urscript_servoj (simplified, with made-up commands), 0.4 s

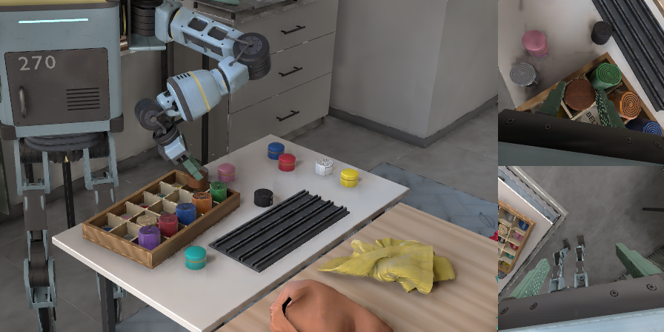R joints 100 42 -62 115 -80 115 -105, 385 -197 371, 0 0 -100, 0 -100 0, 110. L joints 90 51 -114 129 57 -105 -10, 306 335 96, 3 57 -82, 100 -6 0, 51. Torso joints 500. Base. Camera 2035 0 1025, -86 24 -46, 25 97 3
right: servoj([1.7405, 0.7383, -1.0809, 2.0132, -1.3897, 2.0016, -1.8356])
right: rq_move(0)
left: servoj([1.5745, 0.8972, -1.9838, 2.2452, 0.9900, -1.8280, -0.1667])
left: rq_move(137)
set_torso([0.500])
set_base([0.000, 0.000, 0.0000])

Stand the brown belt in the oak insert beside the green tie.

left: servoj([1.5198, 0.8818, -2.0054, 2.1986, 0.9291, -1.7808, -0.1589])
left: rq_move(146)
